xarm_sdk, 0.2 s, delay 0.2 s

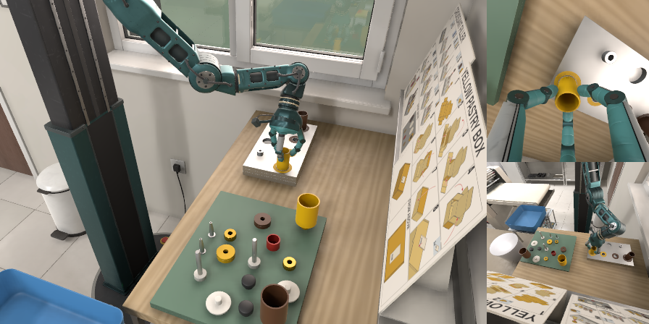R 482 196 102, -1 0 -100, -7 100 0, 36, tips 0 -27 152, 23 13 152, -22 13 152. Base. Camera 793 -720 810, -35 71 -61, 90 44 -1
arm.set_servo_cartesian([482.2, 196.3, 101.9, 179.9, -0.3, -175.9])
arm.set_gripper_position(207)
arm.move_thumb(0.0, -26.8, 152.2)
arm.move_index(22.7, 13.1, 152.1)
arm.move_middle(-22.4, 12.9, 152.2)
base.move(0.0, 0.0, 0.0)

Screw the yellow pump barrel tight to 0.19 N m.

arm.set_servo_cartesian([481.3, 195.9, 102.0, 179.8, 0.1, -128.2])
arm.set_gripper_position(244)
arm.move_thumb(0.0, -31.0, 152.2)
arm.move_index(25.6, 14.6, 152.3)
arm.move_middle(-25.5, 14.6, 152.4)
